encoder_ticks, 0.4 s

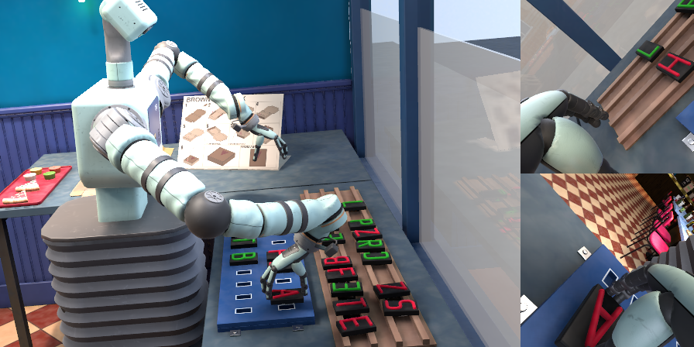R joints 47 53 -55 82 142 -139 -91, 382 -313 52, -1 0 -100, -100 -1 1, 67, tips 12 1 105, 17 81 106, 3 82 105. L joints 31 109 -59 126 53 -33 74, 377 420 158, 1 0 -100, -100 0 -1, 81, tips 13 9 104, 18 -87 105, 3 -89 105. Torso joints 308. Base. Camera 349 -1604 743, 0 95 -30, 100 -2 -8
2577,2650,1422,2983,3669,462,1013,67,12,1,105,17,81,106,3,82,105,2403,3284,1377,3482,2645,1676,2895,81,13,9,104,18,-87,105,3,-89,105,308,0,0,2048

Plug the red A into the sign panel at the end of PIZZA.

2568,2635,1430,2963,3643,466,1000,53,15,44,96,17,51,105,3,65,104,2403,3284,1377,3482,2645,1677,2895,81,13,9,104,18,-88,105,4,-89,105,308,0,0,2048
